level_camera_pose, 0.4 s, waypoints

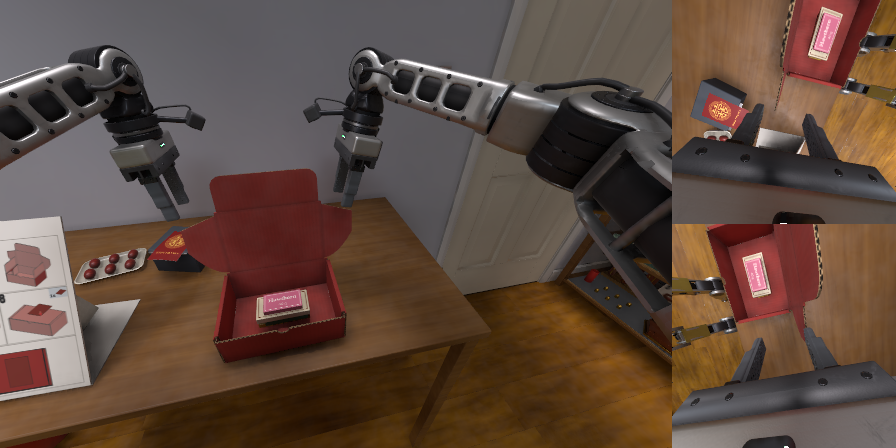R 14 231 447, -22 97 -7, -23 2 97, 55. L -293 232 401, 11 99 -2, 23 -4 -97, 55. Base. Head -14 34. Camera 492, 0 56 83, 100 0 0
R503558362478597493477502597055 L427558350511599498523496403055 B500500500 E500500

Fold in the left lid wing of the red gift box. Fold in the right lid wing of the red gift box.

R506558369491599493477504597055 L427558350511599498523495403055
